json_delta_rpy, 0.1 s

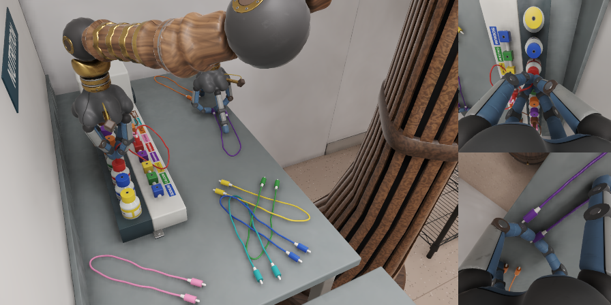R 542 -67 863, 0 0 -100, 82 58 0, 6, tips 0 -12 161, 134 0 167, 0 14 161, -133 0 167. L 659 399 1017, 0 0 -100, 10 99 0, 1, tips 0 5 181, 11 0 179, 0 -16 179, -10 -3 182. Base. Camera 219 988 1562, 19 -75 -63, -97 -24 1

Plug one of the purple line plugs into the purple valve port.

{"right": {"grip": 0.00}, "left": {"position": {"x": -0.2, "y": 0.1, "z": -3.0}, "grip": 0.00, "thumb": {"thumb_x": 0.0, "thumb_y": -1.6, "thumb_z": -0.9}, "index": {"index_x": -1.7, "index_y": -0.4, "index_z": -0.9}, "middle": {"middle_x": -0.2, "middle_y": 1.5, "middle_z": -0.8}, "ring": {"ring_x": 1.1, "ring_y": -0.1, "ring_z": -0.7}}}
